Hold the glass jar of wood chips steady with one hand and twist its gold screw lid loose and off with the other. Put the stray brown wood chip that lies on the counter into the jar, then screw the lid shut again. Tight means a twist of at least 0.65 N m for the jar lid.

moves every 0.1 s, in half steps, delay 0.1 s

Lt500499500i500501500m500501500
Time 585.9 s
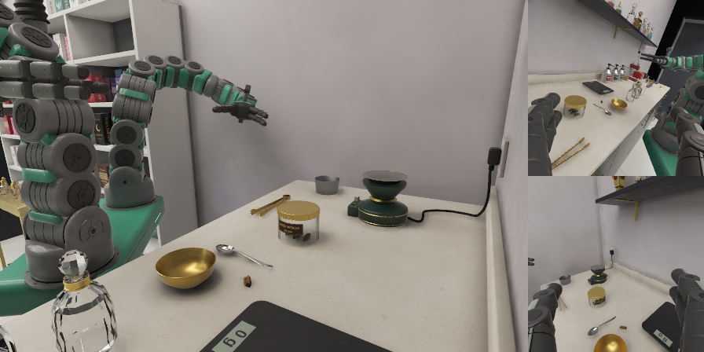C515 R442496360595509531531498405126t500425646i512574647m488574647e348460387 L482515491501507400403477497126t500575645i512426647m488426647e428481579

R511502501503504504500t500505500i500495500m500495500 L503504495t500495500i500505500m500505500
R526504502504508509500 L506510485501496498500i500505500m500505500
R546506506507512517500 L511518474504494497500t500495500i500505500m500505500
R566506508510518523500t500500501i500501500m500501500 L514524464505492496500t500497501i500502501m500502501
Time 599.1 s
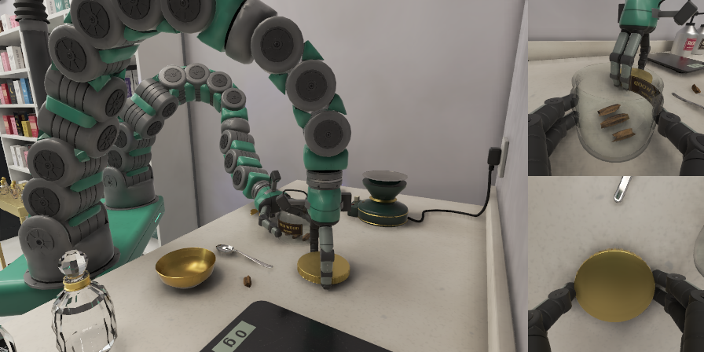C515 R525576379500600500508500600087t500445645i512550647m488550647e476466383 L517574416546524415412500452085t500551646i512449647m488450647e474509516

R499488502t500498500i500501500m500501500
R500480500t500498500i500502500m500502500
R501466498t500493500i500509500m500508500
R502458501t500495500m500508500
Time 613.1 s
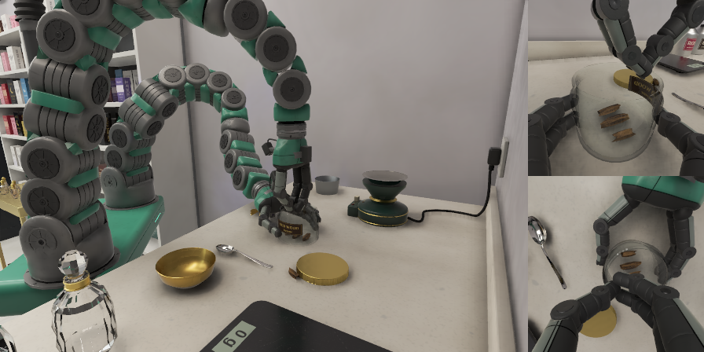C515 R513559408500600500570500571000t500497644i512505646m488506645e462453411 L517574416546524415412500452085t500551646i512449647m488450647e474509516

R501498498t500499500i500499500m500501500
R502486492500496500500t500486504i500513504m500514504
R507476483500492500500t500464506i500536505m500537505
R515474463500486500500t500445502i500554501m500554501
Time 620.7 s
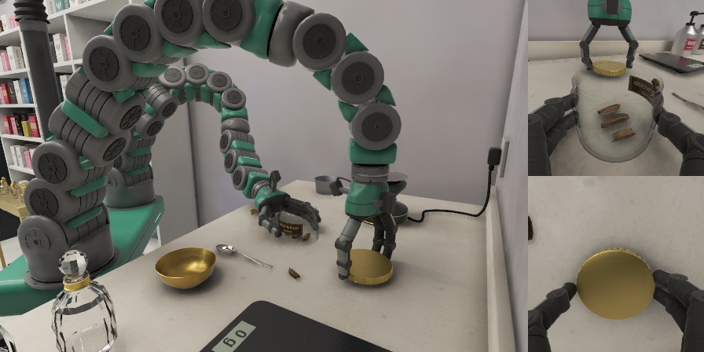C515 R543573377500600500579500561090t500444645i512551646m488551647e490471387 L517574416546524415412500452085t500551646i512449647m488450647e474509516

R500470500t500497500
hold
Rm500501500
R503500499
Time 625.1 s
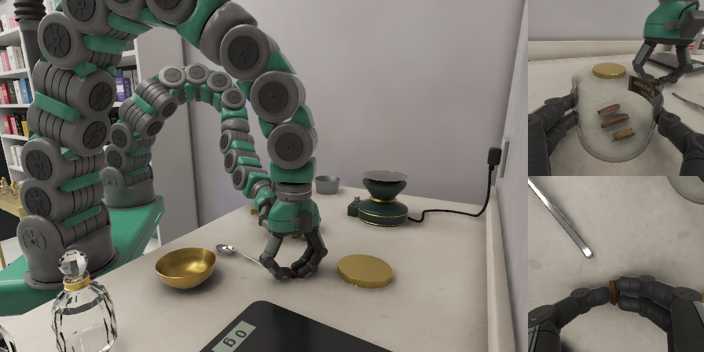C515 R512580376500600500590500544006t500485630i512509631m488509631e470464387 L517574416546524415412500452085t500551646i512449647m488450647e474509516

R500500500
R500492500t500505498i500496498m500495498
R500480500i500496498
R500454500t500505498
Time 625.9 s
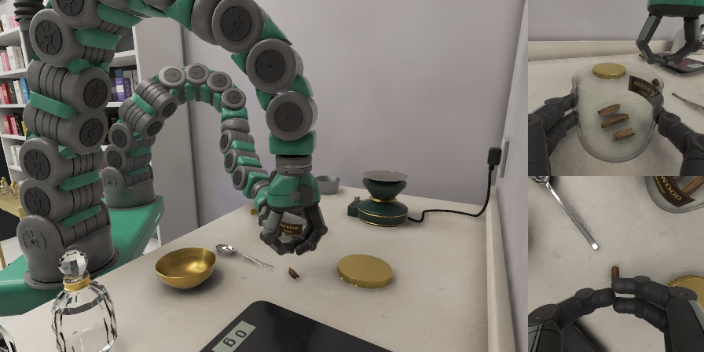C515 R512569376500600500590500544000t500491627i512504629m488503629e465458388 L517574416546524415412500452085t500551646i512449647m488450647e474509516

Rt500502500i500498499
Rt500502500i500498500m500498500
R500498500t500501500i500499500m500499500
R500496500t500494503i500508502m500508502
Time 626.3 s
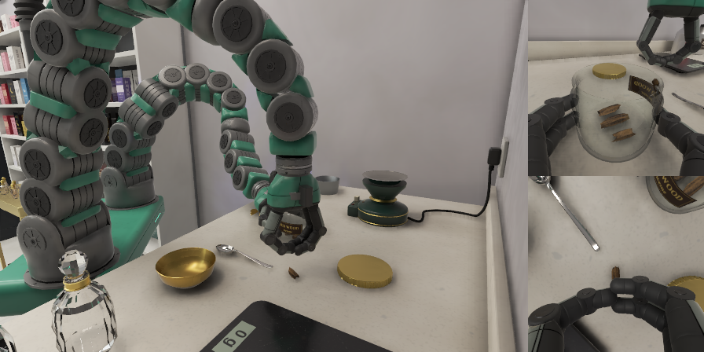C515 R512569376500600500590500544000t500492627i512502629m488502629e465458388 L517574416546524415412500452085t500551646i512449647m488450647e474509516

R500494500t500484503i500520502m500520502
R500492500t500479502i500524501m500524501
R500492500t500482501i500520500m500521500
R500494500i500512500m500512500
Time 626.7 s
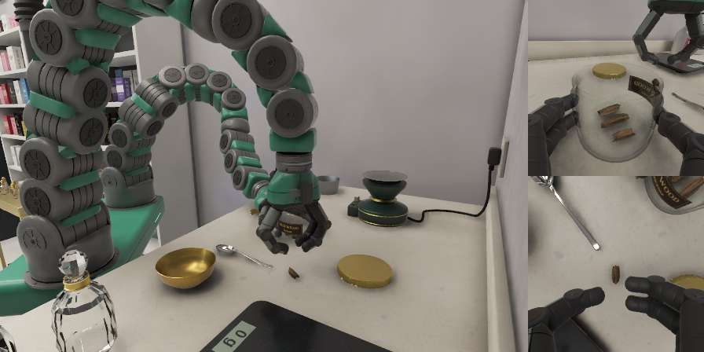C515 R512567376500600500590500544027t500476630i512521631m488521631e465457388 L517574416546524415412500452085t500551646i512449647m488450647e474509516

R500496500
hold
hold
Rt500500499
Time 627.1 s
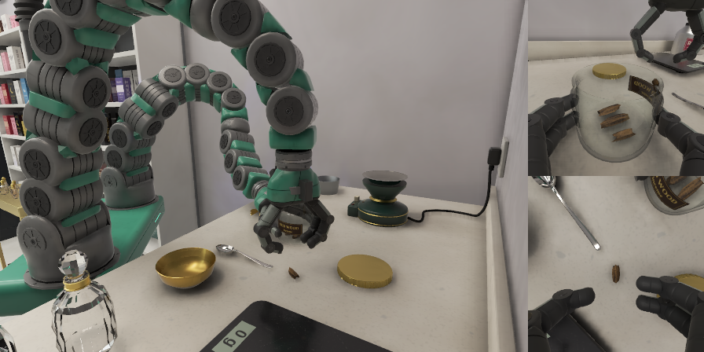C515 R512567376500600500590500544043t500469630i512529631m488529631e464457388 L517574416546524415412500452085t500551646i512449647m488450647e474509516

hold
hold
hold
R500512500500502500500t500505500i500496500m500496500
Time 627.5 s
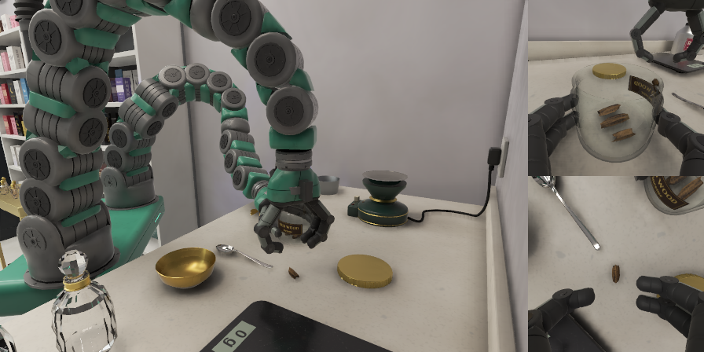C515 R512567376500600500590500544043t500469629i512529631m488529631e464457388 L517574416546524415412500452085t500551646i512449647m488450647e474509516

R500528500500506500500t500506500i500495500m500495500
R499546502500508500500i500495500m500495500
R499554502500510500500t500503500i500495500m500495500
R500548500t500502500i500495500m500495500
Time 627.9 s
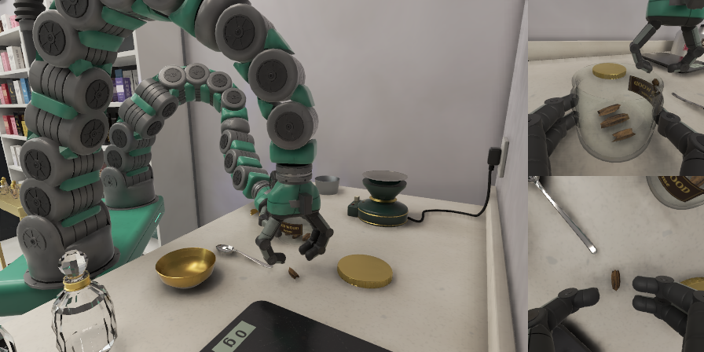C515 R512572376499600500591500540034t500474629i512525631m488525631e467460388 L517574416546524415412500452085t500551646i512449647m488450647e474509516

R501534498499504497500t500502500i500495500m500495500
R500516500t500503500i500495500m500495500
R500504500t500503500i500495500m500495500
Rt500504500i500495500m500495500
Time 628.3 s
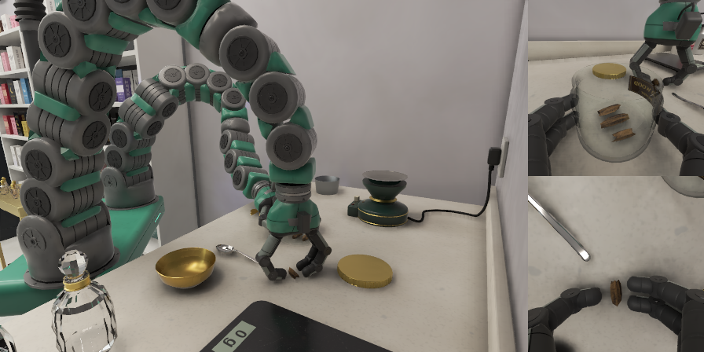C515 R512580376500600500593500537024t500477629i512519631m488519631e470464388 L517574416546524415412500452085t500551646i512449647m488450647e474509516

Rt500504500i500495500m500495500
Rt500504500i500495500m500495500
Rt500504500i500495500m500495500
Rt500504500i500495500m500495500
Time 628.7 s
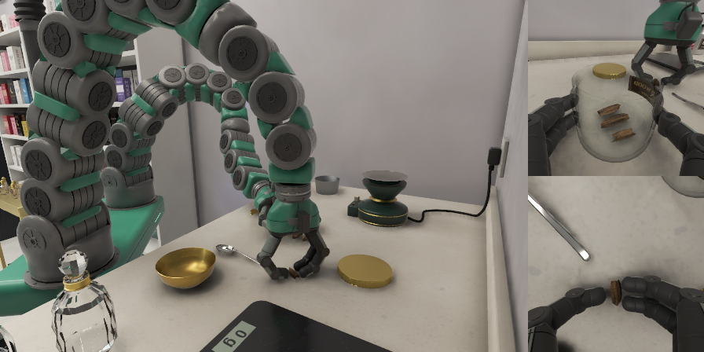C515 R512580376500600500593500537014t500481630i512513631m488513631e470464388 L517574416546524415412500452085t500551646i512449647m488450647e474509516

Rt500504500i500495500m500495500
Rt500505500i500495500m500495500
Rt500505500i500495500m500495500
Rt500501499i500499499m500499499
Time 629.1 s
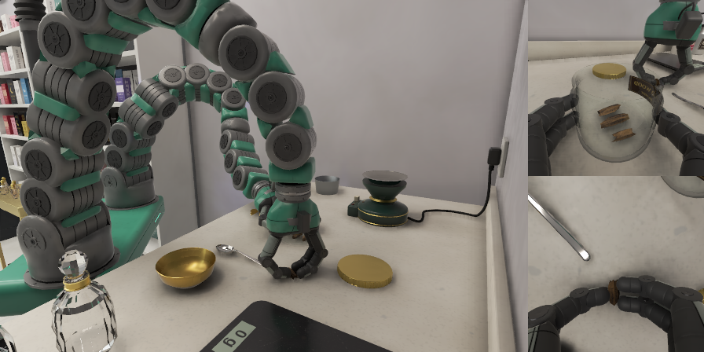C515 R512580376500600500593500537006t500485630i512509631m488509631e470464388 L517574416546524415412500452085t500551646i512449647m488450647e474509516

Rt500502497i500497497m500497497
R500494500t500504496i500496496m500496496
R500480500
R500454500t500505498i500496499m500496498
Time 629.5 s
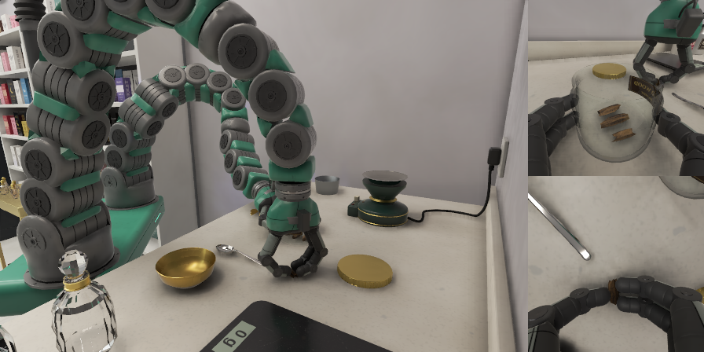C515 R512579376500600500593500537005t500486629i512508630m488508630e469464388 L517574416546524415412500452085t500551646i512449647m488450647e474509516

R500436500
R500452500
Rt500506498i500496498m500495498
R497502501501500503500i500497498
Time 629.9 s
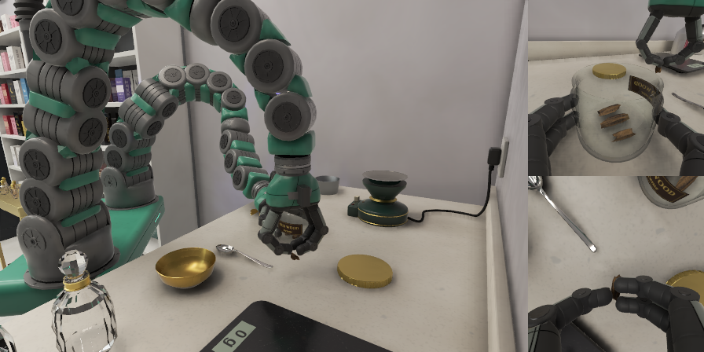C515 R512569376501600500593499537000t500489628i512505630m488506629e465458389 L517574416546524415412500452085t500551646i512449647m488450647e474509516

Rt500503499i500497499m500497500
hold
R500500500t500502500i500498500m500498500
Ri500498500m500498500
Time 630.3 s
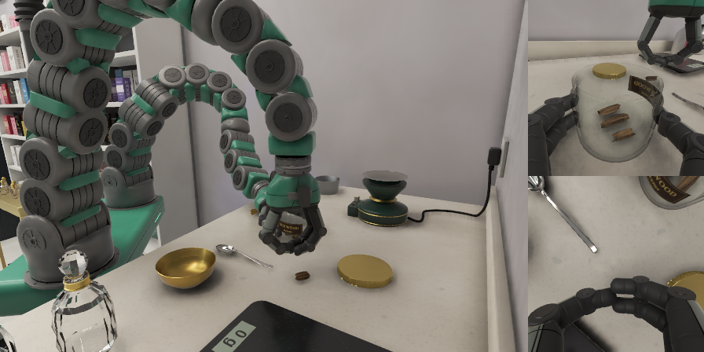C515 R512569376500600500593500537000t500492627i512503629m488503629e465458389 L517574416546524415412500452085t500551646i512449647m488450647e474509516

Rt500502500i500498500
hold
Rt500500501i500500501m500500501
Rt500499501i500501501m500501501
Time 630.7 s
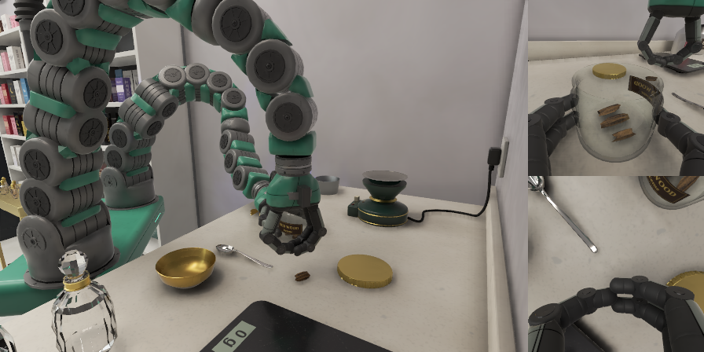C515 R512569376500600500593500537000t500492628i512502629m488502629e465458389 L517574416546524415412500452085t500551646i512449647m488450647e474509516

R500496500t500492502i500509501m500509501
R500492500t500484502i500516501m500516501
R500492500t500479501i500520500m500519500
R500492500t500484501i500520500m500520500
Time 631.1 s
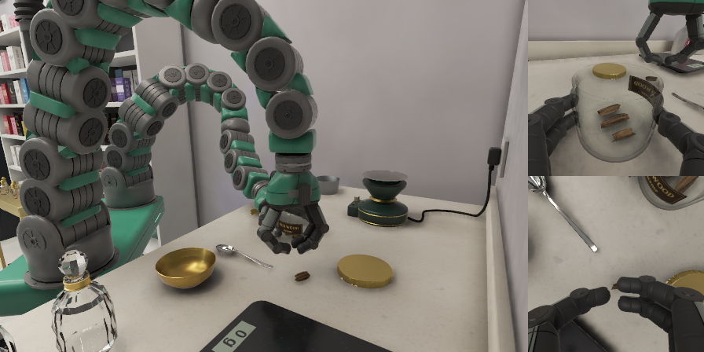C515 R512568376500600500593500537013t500482630i512512631m488512631e465458389 L517574416546524415412500452085t500551646i512449647m488450647e474509516

R500494500i500514500m500514500
R500496500
R500498500
hold
